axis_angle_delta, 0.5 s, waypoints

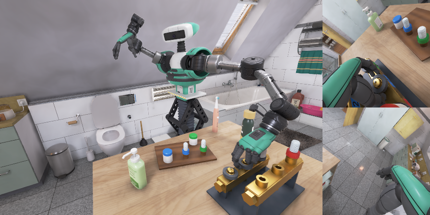R 430 32 1395, 0 0 -100, 100 0 0, 96, tips 15 -12 123, 21 106 124, 4 106 125, -13 107 122, -28 104 102. L 226 711 1004, 0 0 -100, -97 24 0, 51, tips 15 -14 125, 24 -80 126, 6 -80 125, -10 -40 63, -22 -40 56. Base. Camera 678 972 1393, -41 -85 -34, -89 46 -7

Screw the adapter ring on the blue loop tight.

right position: -0.2 -0.1 0.0; rotation: 0.64 -0.74 -0.19 0.2
left position: -0.2 0.1 0.4; rotation: 0.00 -0.01 1.00 43.0; gripper: 5.2; thumb: 0.0 0.0 0.0; middle: 0.0 0.0 0.1; ring: 0.0 0.0 0.3; little: 0.0 0.0 0.4
base: 0.0 0.0 0.0
